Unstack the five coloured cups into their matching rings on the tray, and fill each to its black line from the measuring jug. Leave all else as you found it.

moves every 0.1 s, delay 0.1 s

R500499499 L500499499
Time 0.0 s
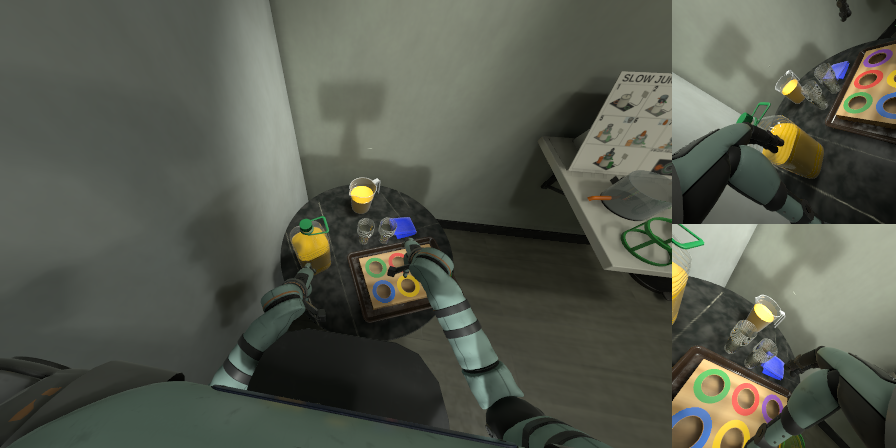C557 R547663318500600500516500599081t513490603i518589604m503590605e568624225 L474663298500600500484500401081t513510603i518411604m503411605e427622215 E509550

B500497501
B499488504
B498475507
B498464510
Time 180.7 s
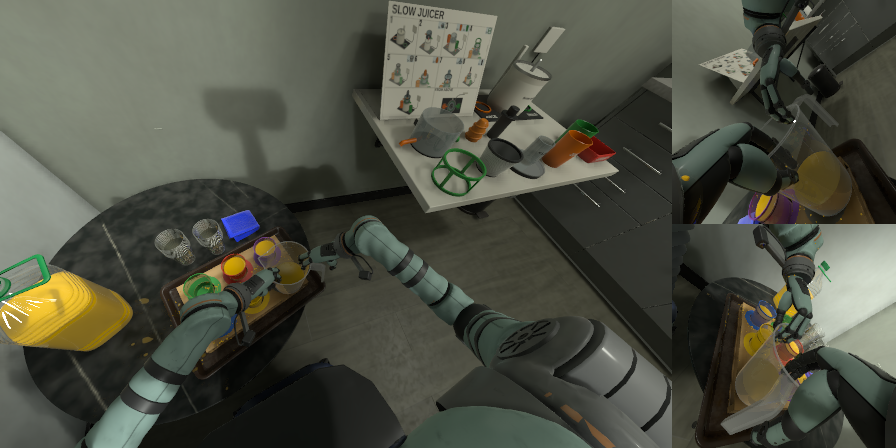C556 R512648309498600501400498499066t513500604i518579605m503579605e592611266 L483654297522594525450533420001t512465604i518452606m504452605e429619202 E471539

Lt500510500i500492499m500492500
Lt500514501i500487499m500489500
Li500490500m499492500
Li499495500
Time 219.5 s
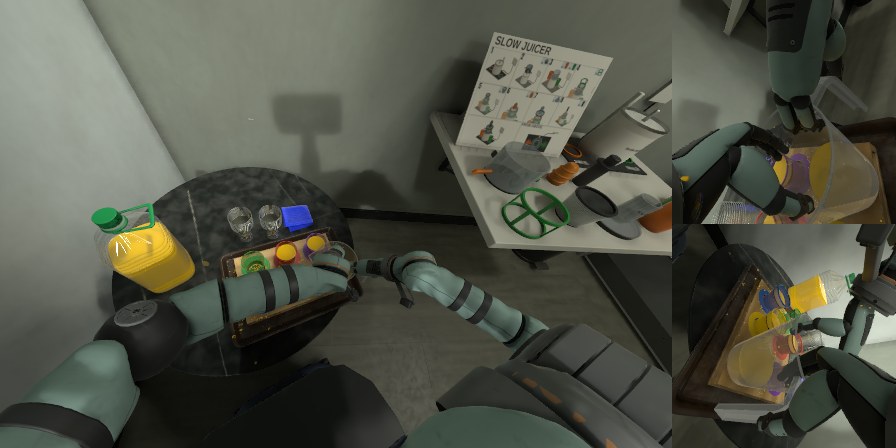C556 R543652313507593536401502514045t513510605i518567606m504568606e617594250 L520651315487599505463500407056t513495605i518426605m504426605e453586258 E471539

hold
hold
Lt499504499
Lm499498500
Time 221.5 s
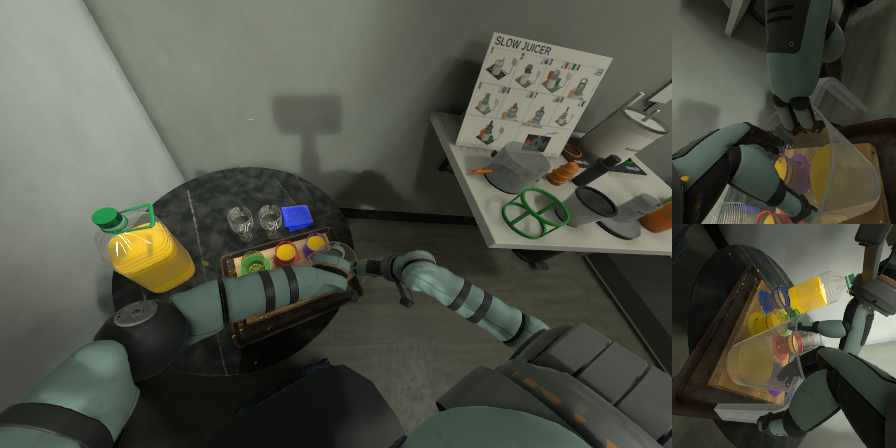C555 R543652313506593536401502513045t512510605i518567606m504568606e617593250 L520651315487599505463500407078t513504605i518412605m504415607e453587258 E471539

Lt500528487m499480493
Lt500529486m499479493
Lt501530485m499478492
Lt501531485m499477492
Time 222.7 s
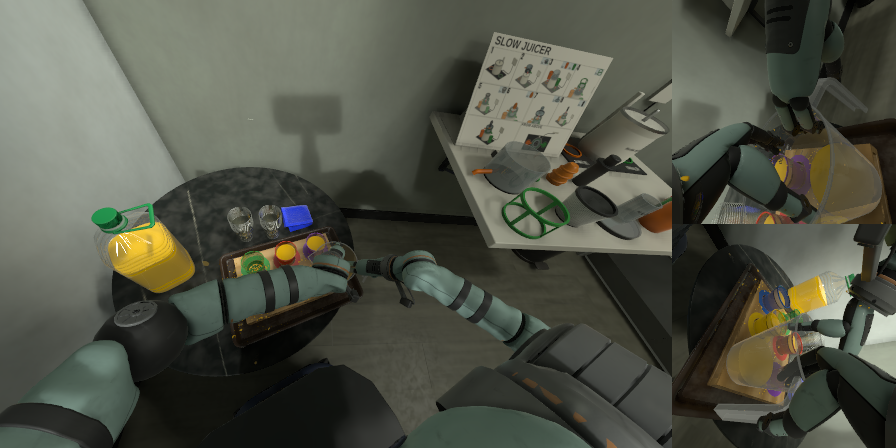C556 R543652313506593536401502513045t512510605i518567606m504569606e617593250 L520651315488599506463501407079t513505605i518412605m504414606e452587258 E471539

Lm498471488
Lm498471487
Lm498471487
Lt502536480m497470487
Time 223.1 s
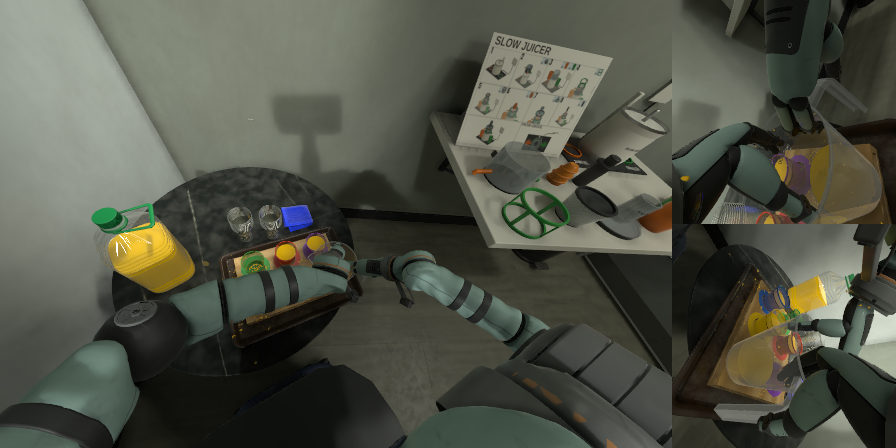C556 R543652313506593536401502513045t512511605i518567606m504569606e617593250 L520651315488599506463501407079t512504605i518412604m504413606e452587258 E471539

Lm497470487
Lt503536480m497470486
hold
Lm496470485
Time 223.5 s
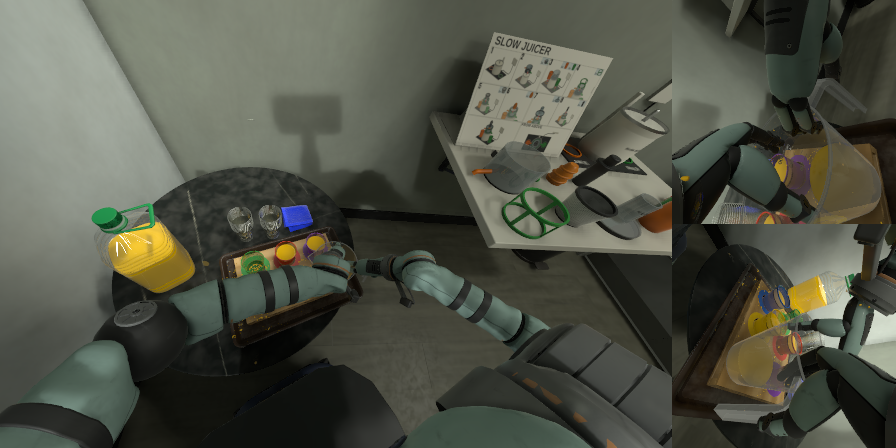C555 R543652313506593536401502513045t512511605i518567606m504569606e617593251 L520651315488599506462501407080t512504605i518412604m504412606e452587258 E471539

Lt504536480
Lt504536480
Lt504536481
Lt505536481
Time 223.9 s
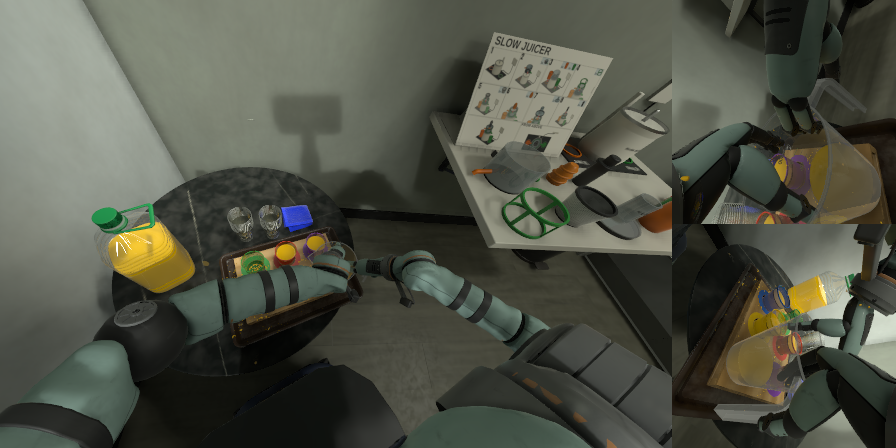C555 R543652313506593536401502513045t512511605i518567606m504569606e617593251 L520651315488599506462501407080t512504605i518412604m504412606e452587258 E471539

Lt505535481m496469485
Lm495470485
Lt505535482
Lm495469485
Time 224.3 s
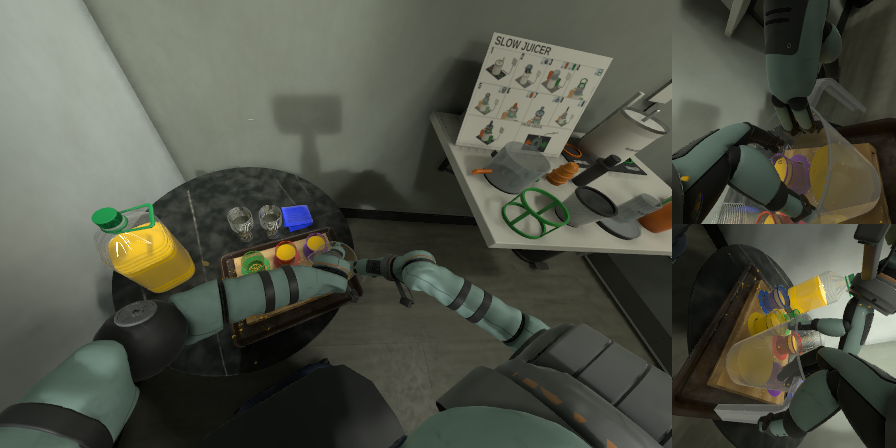C555 R543652313506593536401502513045t512511605i518567606m504569606e617593251 L520651315487599506462501407079t513504605i518412604m504411606e452587258 E471539

hold
Lt506535482
hold
hold
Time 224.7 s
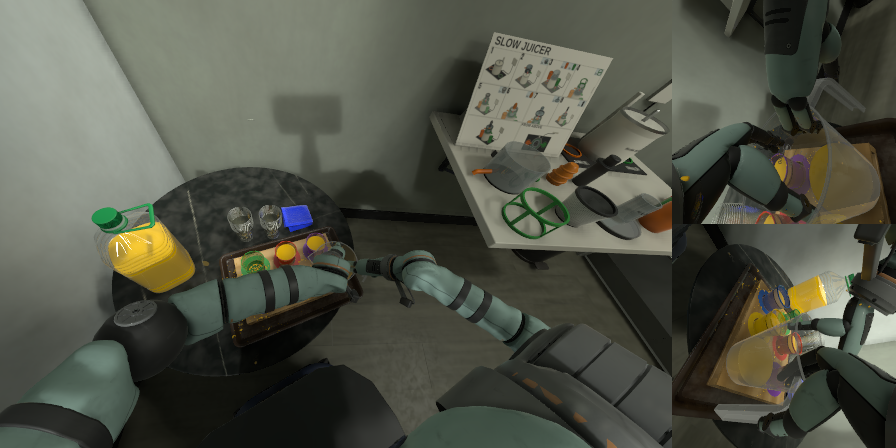C555 R543652313506593536401502513045t512511605i518567606m504569606e617593251 L520651315487599506462500407079t513503605i518412604m504411606e452587259 E471539

Lt506534483
hold
Lm495470485
Rt505535490 Lt506534482
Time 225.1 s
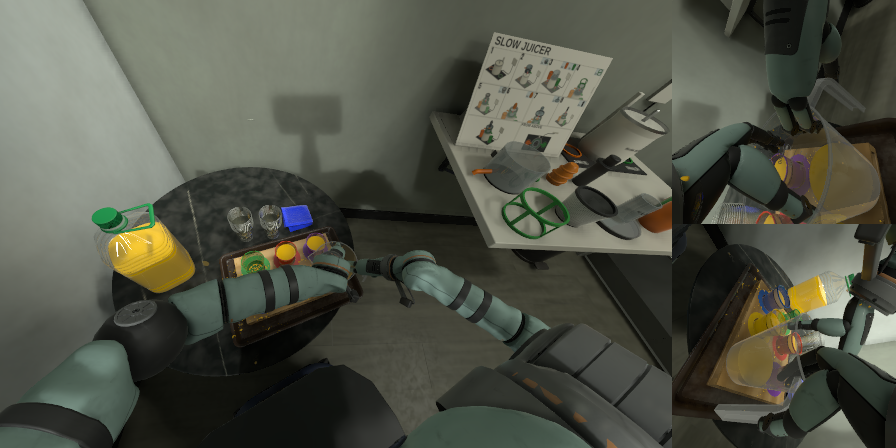C555 R543652313506593536401502513045t512511605i518567606m504569606e617593251 L520651315487599506462500407080t513504605i518412604m504411606e452587259 E471539

hold
Lm494470485
Lt506535482
Lt506535481
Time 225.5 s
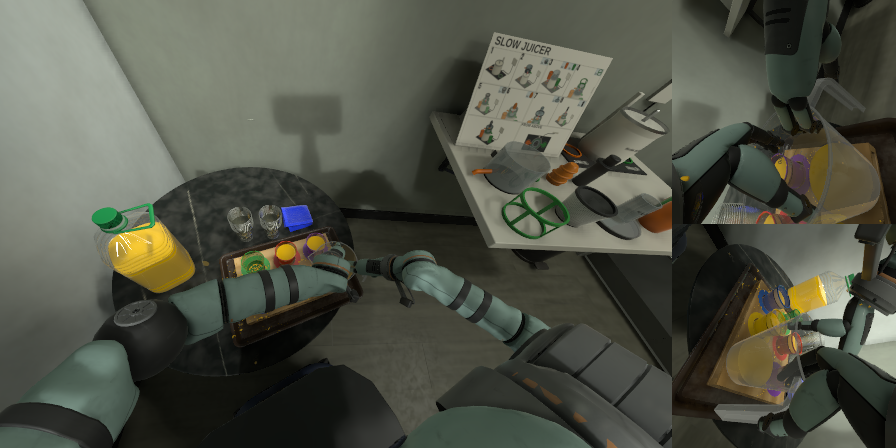C555 R543652313506593536401502513045t512511605i518567606m504569606e617593251 L520651315487599506462500408080t513504605i518412604m504411606e452587259 E471539

L498499500
hold
Lt506535481
hold
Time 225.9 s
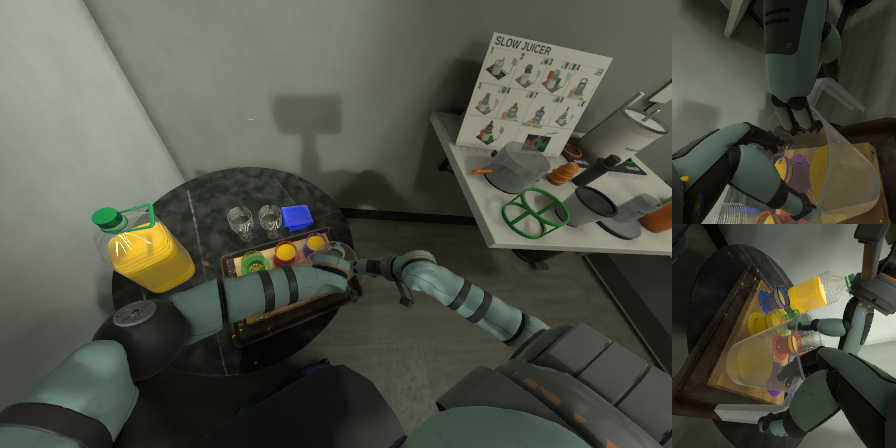C555 R543652313506593536401502513045t511511605i518567606m504569606e617593251 L520651315487599506462500408079t513503605i518412604m504411606e452587259 E471539

Rt506535490
Lt507534482
Lt506534482
hold
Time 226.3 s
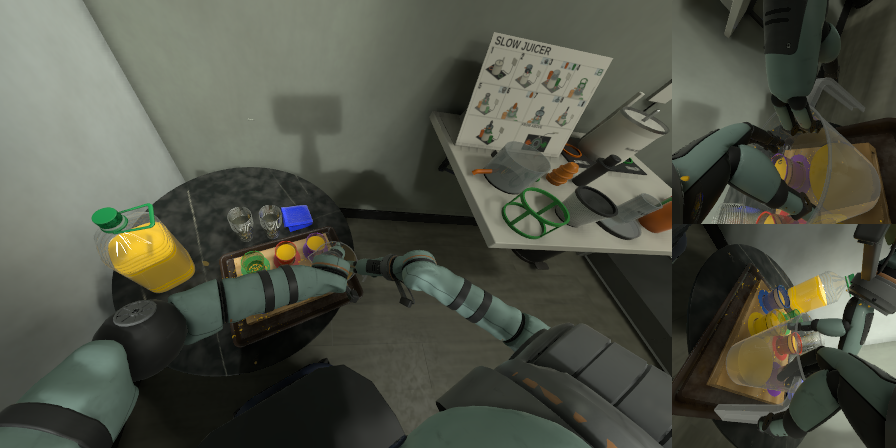C555 R543652313506593536401502513045t512511605i518567606m504569606e617593251 L520651315487599506462500408079t514503605i518412604m504411606e452587259 E471539

hold
Lt505533483
hold
Lt505532483
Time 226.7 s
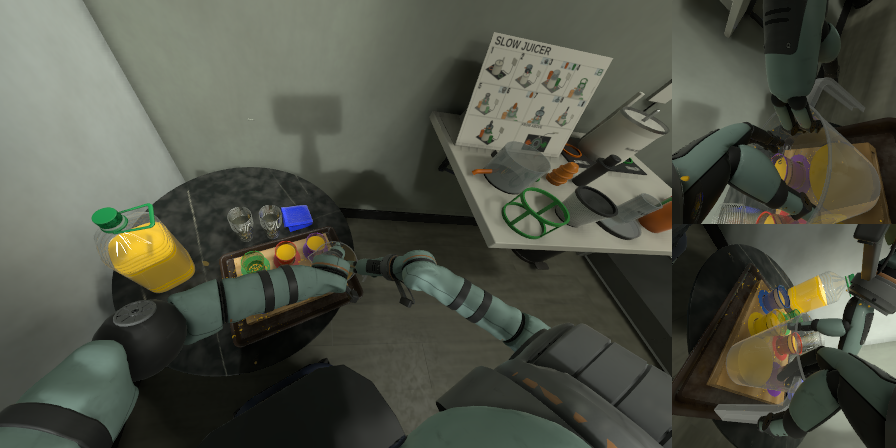C555 R543652313506593536401502513045t512511605i518567606m504569606e617593251 L520651315487599506462500408079t514503605i518412604m504411606e452587259 E471539

Lt504532483
hold
Lt504532484i499500500m494471486
L499499500t504536480i500496498m494468482
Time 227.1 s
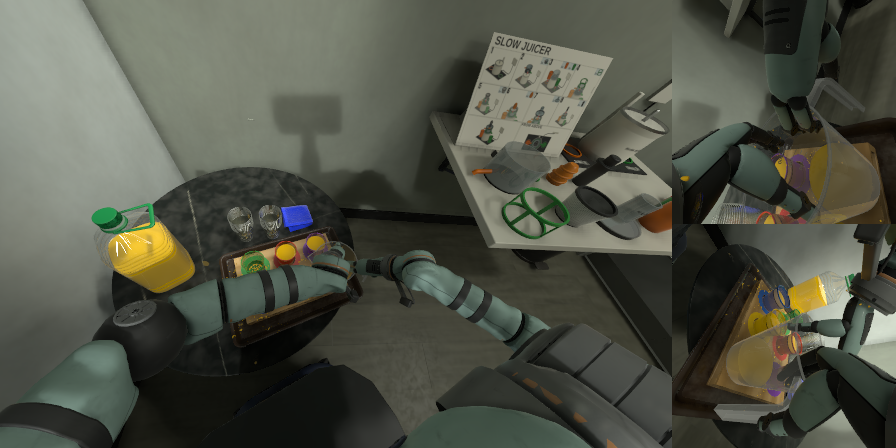C555 R543652313506593536401502513045t512511605i518567606m504569606e617593251 L520651315487599506462500408079t513503605i518412604m504411606e452587259 E471539

L500499500
Lt504536480i500496498
L499499500t504536480
hold
